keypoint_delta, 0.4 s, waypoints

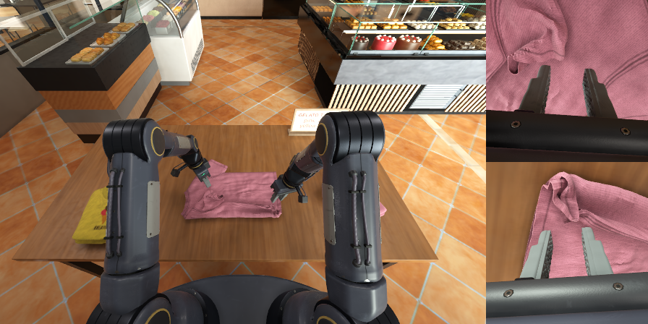R 143 721 427, -26 97 0, -90 -24 -37, 30. L -165 716 511, 18 98 -2, -56 12 82, 34. Base. Head 0 49. Camera 1593, 0 75 66, 100 0 0

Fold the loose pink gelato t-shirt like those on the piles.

R497482539511501510514506484 L505484524508492536457512509 B500500500 E501500
